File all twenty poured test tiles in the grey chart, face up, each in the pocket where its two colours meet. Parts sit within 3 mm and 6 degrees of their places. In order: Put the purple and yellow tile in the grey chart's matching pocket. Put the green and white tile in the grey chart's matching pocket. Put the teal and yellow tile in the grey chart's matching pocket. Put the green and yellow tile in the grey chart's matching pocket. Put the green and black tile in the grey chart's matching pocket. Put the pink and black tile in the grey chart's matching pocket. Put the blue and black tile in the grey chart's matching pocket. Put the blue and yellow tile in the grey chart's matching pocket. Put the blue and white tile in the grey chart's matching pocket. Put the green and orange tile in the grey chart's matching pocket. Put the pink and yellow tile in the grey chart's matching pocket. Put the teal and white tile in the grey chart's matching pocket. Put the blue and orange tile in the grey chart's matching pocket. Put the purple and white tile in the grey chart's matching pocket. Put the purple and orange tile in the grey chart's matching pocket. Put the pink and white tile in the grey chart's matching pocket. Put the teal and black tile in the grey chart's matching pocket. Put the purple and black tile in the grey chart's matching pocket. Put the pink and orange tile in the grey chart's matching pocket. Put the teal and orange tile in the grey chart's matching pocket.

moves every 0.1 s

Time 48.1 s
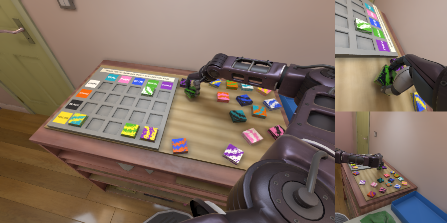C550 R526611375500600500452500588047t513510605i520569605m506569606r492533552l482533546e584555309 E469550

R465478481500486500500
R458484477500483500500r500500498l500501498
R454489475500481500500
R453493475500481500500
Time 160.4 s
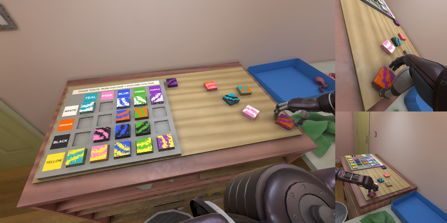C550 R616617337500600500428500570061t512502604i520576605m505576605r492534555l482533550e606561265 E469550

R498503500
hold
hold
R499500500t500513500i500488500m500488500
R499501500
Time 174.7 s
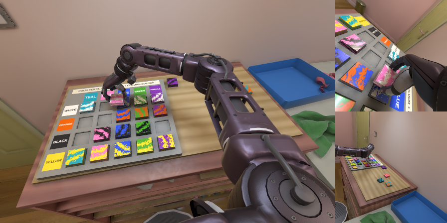C550 R445605357500600500400500490047t512509605i520568605m505568605r492536547l482535543e526561331 E469549

R462507501501494500500
R472508500501495500500
R482507500
R490506500500498501500
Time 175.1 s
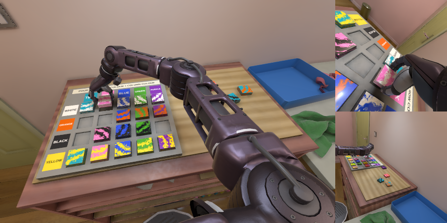C550 R433609358501600500401501483047t512509605i520568605m505568605r492536547l482535543e511562328 E469550

R496504500
hold
hold
hold
hold
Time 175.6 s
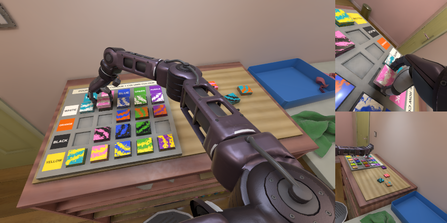C550 R432610358500600500402500482047t512509605i520568605m505568605r492536547l482535543e509563328 E469550

R500499498
hold
R501499498
hold
R500499498
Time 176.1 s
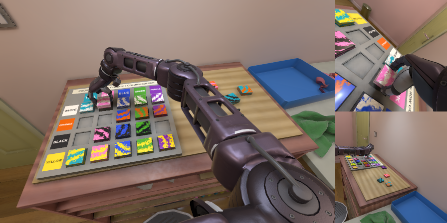C550 R432610358500600500402500483047t512509605i520568605m505568605r492536547l482535543e510563328 E469550

hold
hold
R500504499
R500509499500501500500
R500511499
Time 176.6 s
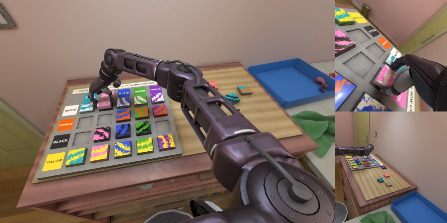C550 R432611358500600500401500483047t512509605i520568605m505568605r492536547l482535543e510564328 E469550

R500509499
R500506499
R500504499
hold
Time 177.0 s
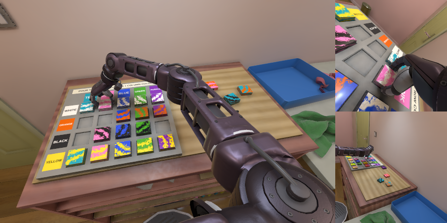C550 R432614358500600500401500483047t512509605i520568605m505568605r492536547l482535543e509566328 E469550

hold
hold
R500501498t501515498i500493499m500493499
Rt500505500i500498500m500498500
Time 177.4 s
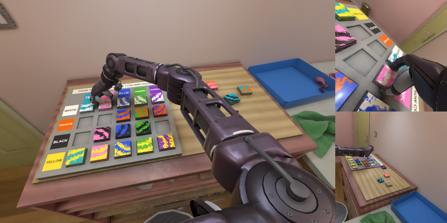C550 R432615358500600500401500483047t512509605i520568605m505568605r492536547l482535543e509566328 E469550

Rt500499500i500501500m500501500
R500501499t500497500i500503500m500503500
R500500499t500495500i500505500m500505500
R499497499t501494500i500507500m500507500r500500503l500500502
R499489499t501494500m500507500r500499503l500499503
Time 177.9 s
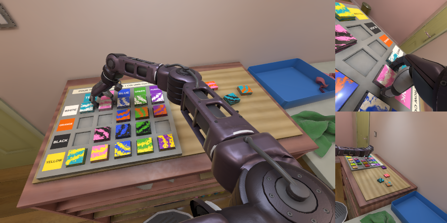C550 R432615358500600500401500483057t512504605i520574606m505573605r492536548l482535543e509566328 E469550

R502481499501501500500t501498500i500502500r500500504l501498505
R516478500501504500500m500501500r500499504l500499503
R533480501500508500500t500501500m500499500r500500503e543486511
R548484503500513500500t500501500l500500501
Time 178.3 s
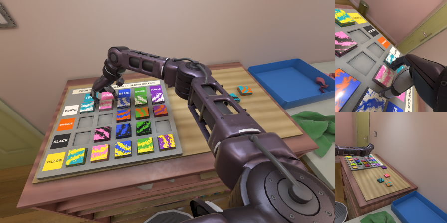C550 R438607359500600501401500488062t513502605i520576605m505577605r492535553l482533547e518562330 E469549

R556488503499515500500r500500502l500500501
R559492504500516500500
R561494504500516500500r500499502l501500502
R561495504500516499500
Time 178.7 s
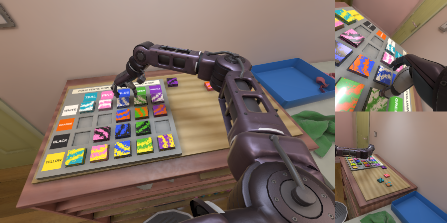C550 R460604360500600501400499509062t513502605i520576605m505576605r492534555l482533548e543559330 E469550

R561496503499516499500
R561497504499516499500l500500501
R560498504499516500500e550493480
R560499504500516500500e549491476
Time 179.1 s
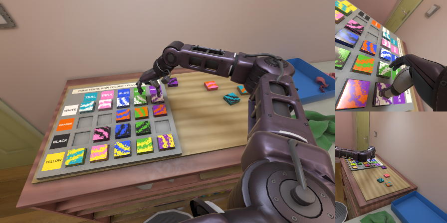C550 R484603362500600500405500531061t513502605i520576605m505576605r492534555l482533550e563557324 E469549

R560499504500516500500e546495473
R561499504500516500500e542496472
R561500505500516499500
R561500505500516499500
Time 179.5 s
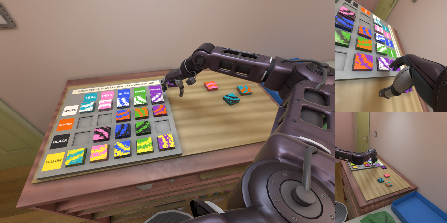C550 R507603364500600500414500551061t513502605i520576605m505576605r492534555l482533550e580555313 E469550

R559501504500516499500
R560502504500517500500
R561502504500517500500
R560503505500516500500
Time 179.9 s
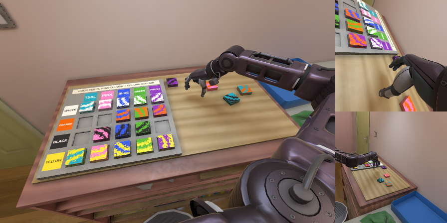C550 R530603366500600500427500568061t513502605i520576605m505576605r492534555l482533550e592553301 E469550

R560503505500516499500
R560505505500516499500
R559506505500516500500
R553507504500514500500
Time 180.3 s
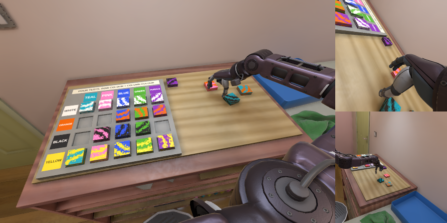C550 R554605368500600500443500582061t513502605i520576605m505576605r492534555l482533550e598551291 E469550

R546507504500513500500
R536508503500510499500e505502491
R527508502500508499500
R516508501
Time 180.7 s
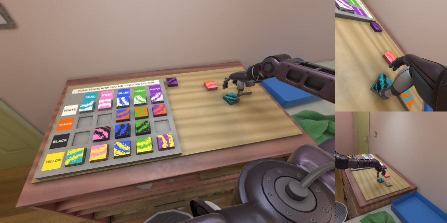C550 R569608369500600500455500589061t513502605i520576605m505576605r492534555l482533550e600551287 E469550

R508507500500502500500
R503505500500501500500
hold
hold
